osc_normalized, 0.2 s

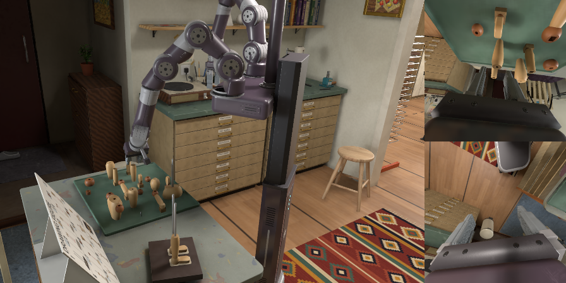R 306 -277 358, 0 0 -100, 0 100 0, 94. L 455 259 112, 45 -38 -81, 64 77 0, 41. Base. Camera -376 1427 799, 34 -86 -39, -92 -38 4

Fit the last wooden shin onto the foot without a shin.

[-0.002, 0.002, 0.001, 0.000, 0.000, 0.000, -1.00, -0.001, 0.000, -0.018, 0.000, 0.000, 0.000, 0.14, 0.000, 0.000, 0.000]
